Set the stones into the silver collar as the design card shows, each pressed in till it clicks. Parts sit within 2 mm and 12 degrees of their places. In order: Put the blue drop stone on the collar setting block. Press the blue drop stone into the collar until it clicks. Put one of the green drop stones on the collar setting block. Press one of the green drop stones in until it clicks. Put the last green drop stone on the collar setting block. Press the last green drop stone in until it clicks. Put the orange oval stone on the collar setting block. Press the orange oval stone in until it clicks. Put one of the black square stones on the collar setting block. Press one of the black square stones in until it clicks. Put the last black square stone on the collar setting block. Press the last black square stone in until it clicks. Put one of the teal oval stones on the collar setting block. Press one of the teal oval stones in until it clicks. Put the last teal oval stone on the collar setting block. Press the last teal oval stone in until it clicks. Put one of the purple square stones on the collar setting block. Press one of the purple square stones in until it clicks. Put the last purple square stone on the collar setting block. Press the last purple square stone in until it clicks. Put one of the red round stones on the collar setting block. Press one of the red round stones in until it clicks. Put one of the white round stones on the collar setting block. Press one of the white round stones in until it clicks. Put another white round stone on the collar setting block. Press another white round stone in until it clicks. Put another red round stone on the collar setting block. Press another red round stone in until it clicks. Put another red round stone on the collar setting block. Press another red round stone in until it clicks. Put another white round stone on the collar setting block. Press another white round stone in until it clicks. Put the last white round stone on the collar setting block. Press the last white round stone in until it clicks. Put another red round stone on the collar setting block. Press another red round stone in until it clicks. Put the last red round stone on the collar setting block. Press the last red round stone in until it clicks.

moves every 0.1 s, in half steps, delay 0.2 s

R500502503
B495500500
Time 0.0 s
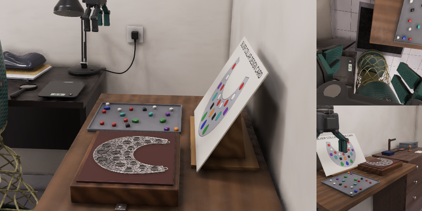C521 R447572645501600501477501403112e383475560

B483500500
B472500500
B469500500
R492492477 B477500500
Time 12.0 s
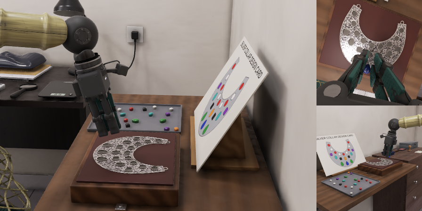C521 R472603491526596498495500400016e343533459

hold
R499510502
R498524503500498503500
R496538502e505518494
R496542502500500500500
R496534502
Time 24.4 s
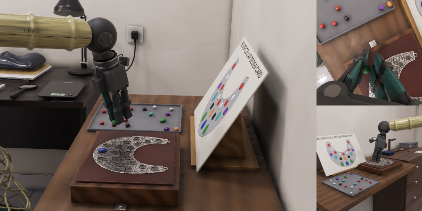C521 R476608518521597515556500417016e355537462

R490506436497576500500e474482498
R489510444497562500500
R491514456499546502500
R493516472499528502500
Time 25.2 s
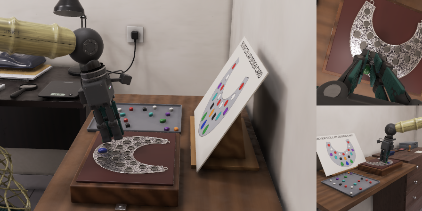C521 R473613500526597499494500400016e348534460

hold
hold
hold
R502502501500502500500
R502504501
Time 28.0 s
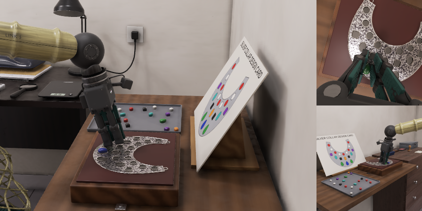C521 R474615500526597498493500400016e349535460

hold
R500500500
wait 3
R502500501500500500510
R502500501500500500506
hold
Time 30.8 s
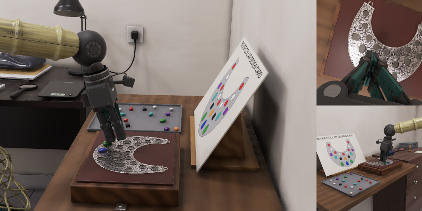C521 R475614500526597498493500400000e350534461

hold
R500506500
R500494503
R510476517e508494506
R520458537500496500524
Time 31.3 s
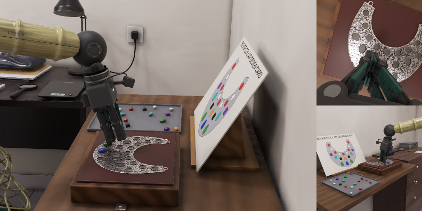C521 R475614500525597498493500400000e350533461

R532464564500492500500
R540478584500488500500e554476538
R544492592500484500500e563484542
R547496592500482500500e565488543
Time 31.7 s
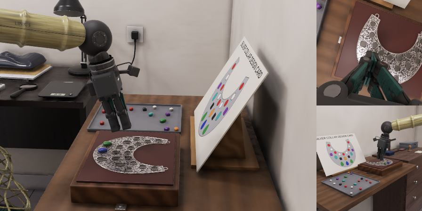C521 R480607510526597499497500400000e358529467

R547502592500480500500e565494543
R545504593501480498500e563496542
R544510592501480498500e564500545
R544512592501480498500e564504545
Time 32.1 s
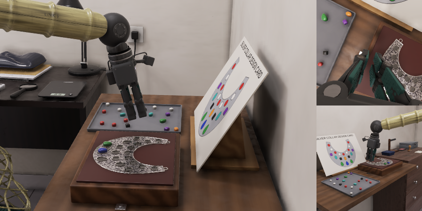C521 R490607529525597503511500401024e372527477

R543518589500480500500e564510548
R543520589500480500500e563510549
R543524589501482498500e563516549
R540528587501482498500e560520547
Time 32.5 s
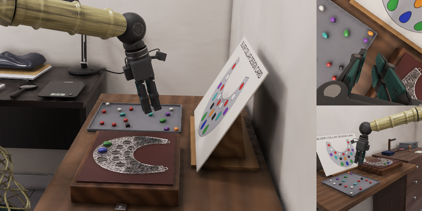C521 R499610548524597506525500403024e387528488

R534534575501480498500e553524542
R529536561501480498500e543526532
R519536541501484498500e532526521
R513534527501488498500e522522511
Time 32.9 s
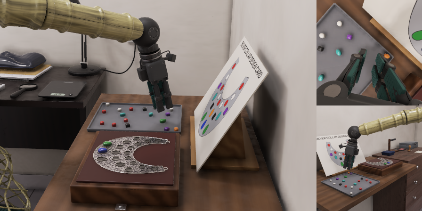C521 R508616566523597510539500408024e399533497

R505526514e512516504
R501516506
R499508502500498500500
hold
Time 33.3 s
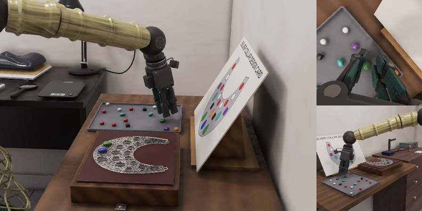C521 R510623571523597512545500411024e402537499

hold
hold
R498504499498510499500
R498510496498518499500
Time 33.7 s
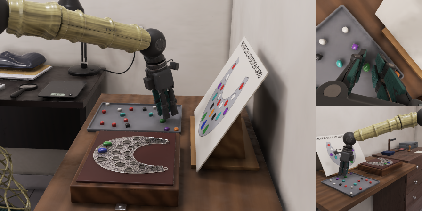C521 R510623571522597512546500411024e402537499

R498512499500514500500
R500512500
R501510498
R500506500
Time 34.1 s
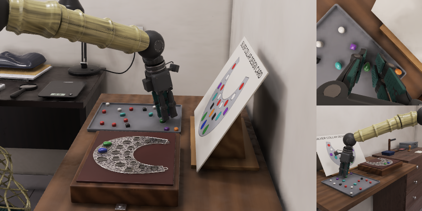C521 R510625570524597510538500408024e402536500

R500504500
R500502500500500500485
hold
hold
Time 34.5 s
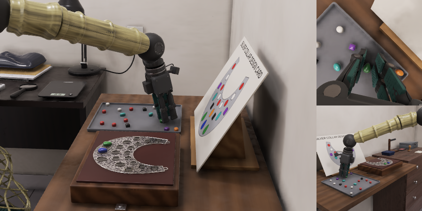C521 R510627570524597510538500408024e403536500

hold
hold
hold
R499486502
R496470495e490492493
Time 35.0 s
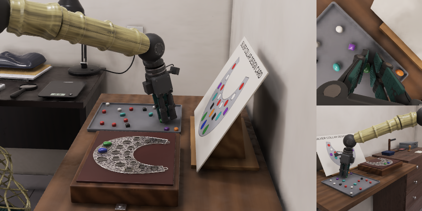C521 R510627570524597510538500408016e402536500

R487452470498502499500e472486474
R474442441500504500500
R462444410500508500500
R454454391500514500500e424482431
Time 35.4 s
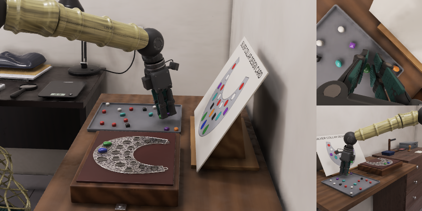C521 R507618564524597509537500407016e396533495

R448464382500518500500e418492426
R446474375500518503500e415496430
R447480376500518503500e418498436
R449482377499520502500e418504439
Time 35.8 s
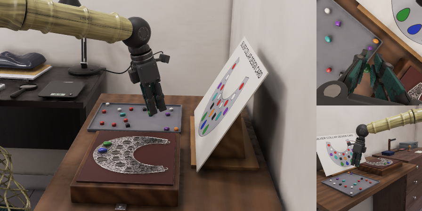C521 R498611542526596507527500404016e379530480

R446488375499520502500e416508442
R445492372499520502500e416514445
R447496374499520502500e418518449
R447500376499520502500e423522453
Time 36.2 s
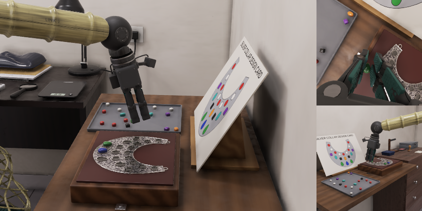C521 R485607512526596504512500401016e360532467

R452506390499520502500e431522462
R459512405499520502500e444522468
R469518427497514500500
R479522447497510500500
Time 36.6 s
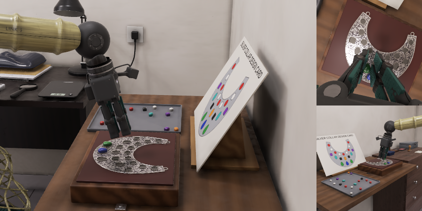C521 R475608489526597500497501400016e345537458

R487522473
R496518492
hold
hold
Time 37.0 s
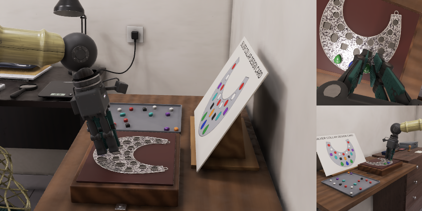C521 R471612481526597498493500400016e342539456

hold
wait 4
R500502503
R499504502
R499506502
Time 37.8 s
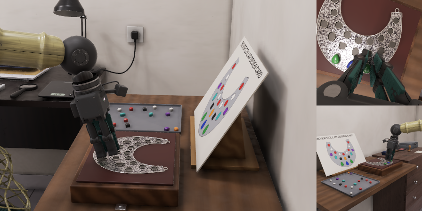C521 R471613481526597498493500400016e342539456

R499504502
R499504502
R500504500
hold
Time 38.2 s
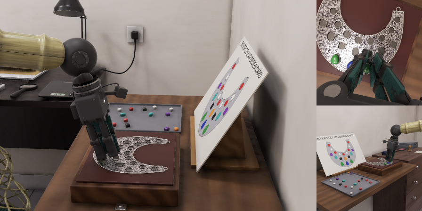C521 R471615481526597498493500400016e342540455

R500500503
hold
hold
R499500502500500500510
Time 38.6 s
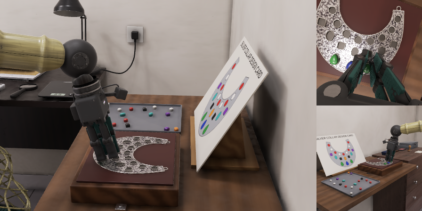C521 R471615481526597498493500400016e342540456

R499500502500500500506
hold
hold
R502496501
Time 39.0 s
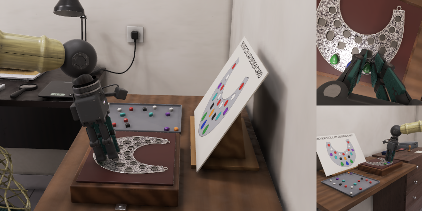C521 R471615481526597498493500400022e342540455

R503490502
R504484501
R507484500
R510488500
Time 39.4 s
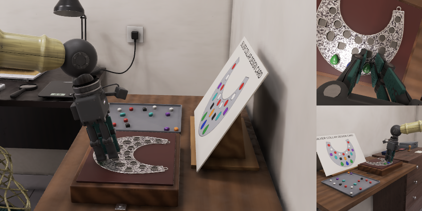C521 R472614481526597498493500400022e342539456

R509496502
hold
hold
R499498502500500500478
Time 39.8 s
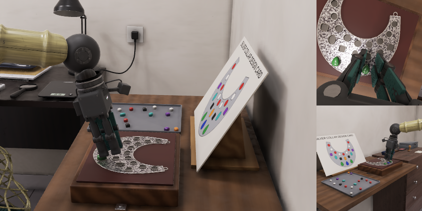C521 R473612481526597498493500400022e343538457

hold
hold
hold
hold
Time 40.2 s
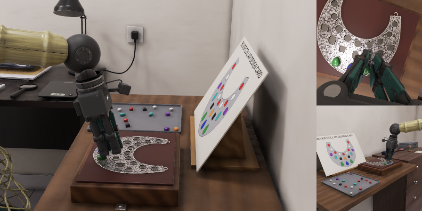C521 R473612481526597498493500400000e343538457

R500504500e498510496
R500510500
R500512500
R500510503
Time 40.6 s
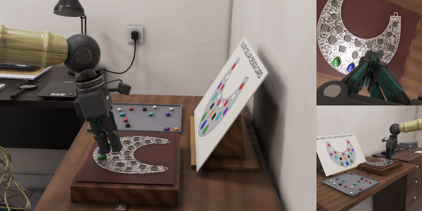C521 R473613481526597498493500400000e343540456

R500514503
R499516502
hold
hold
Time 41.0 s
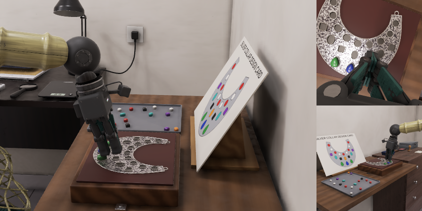C521 R473614481526597498493499400000e344540456

R500502503
R504488505
R515466524501504498500
R531450545500510497500
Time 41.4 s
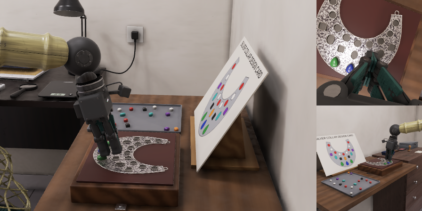C521 R474613481526597498493500400000e344539457

R551458573500518497500e557460540
R566476589498524496500e576460552
R573490594499530494500e585458560
R571494595498536493500e588456570
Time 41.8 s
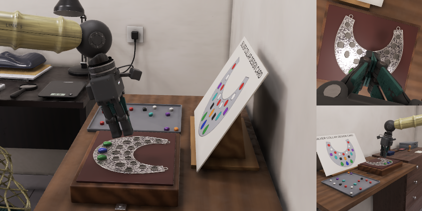C521 R486605497528596494478500402000e355531465

R567500597496538492500e587460577
R567508597496536492500e590466584
R569514596496536492500e591472589
R570516594496538492500e590478597
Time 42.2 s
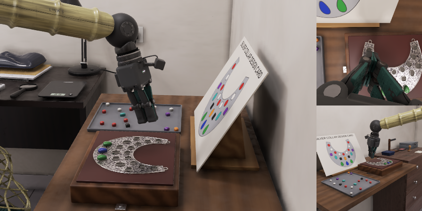C521 R501606517529594484452499412000e374523481

R566524596496536492500e591488602
R563528594495536494500e587496604
R553534579495536494500e579504598
R544538565495536494500e567508587
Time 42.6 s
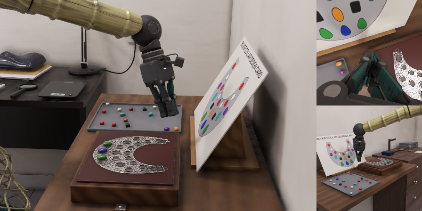C521 R513610535527593474432499426000e394520503

R529540544496530495500
R519538531496524495500
R508530516497514498500
R502518507498506499500
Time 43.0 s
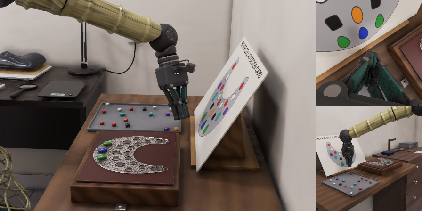C521 R521619545523591465417500444000e406522519

R500508500
hold
hold
hold
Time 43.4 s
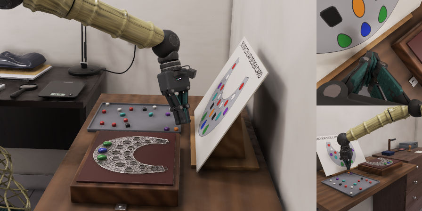C521 R521621546523591464416500446000e408523521

R500500500
R501506498
R501510498
R500510500
R499510502
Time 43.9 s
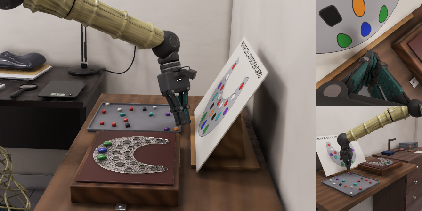C521 R521623546523591464416500446000e408524521

R500508503
R502506501
R500506500
hold
